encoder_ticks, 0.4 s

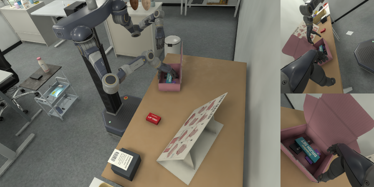R joints 29 68 -92 95 43 -61 43, 510 -9 898, 0 0 -100, 87 49 0, 90, tips 15 -6 124, 21 99 125, 4 99 125, -13 99 121, -27 97 106. L joints 89 45 -66 111 85 -104 -56, 342 290 952, 0 0 -100, -34 94 0, 68, tips 15 -5 125, 20 -88 125, 4 -88 125, -12 -88 121, -27 -90 109. Torso joints 589. Base. Camera 819 -859 1694, -38 58 -72, 90 42 -13
2376,2819,1003,3130,2538,1350,2542,90,15,-6,124,21,99,125,4,99,125,-13,99,121,-27,97,106,3057,2558,1302,3312,3012,864,1416,68,15,-5,125,20,-88,125,4,-88,125,-12,-88,121,-27,-90,109,589,0,0,2048

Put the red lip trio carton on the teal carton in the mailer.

2594,2862,973,3113,2864,1479,2041,89,15,-5,124,21,99,125,4,99,125,-13,99,121,-28,100,104,3058,2557,1301,3311,3010,864,1415,68,15,-5,125,20,-88,125,4,-88,125,-12,-88,121,-27,-91,109,590,0,0,2048
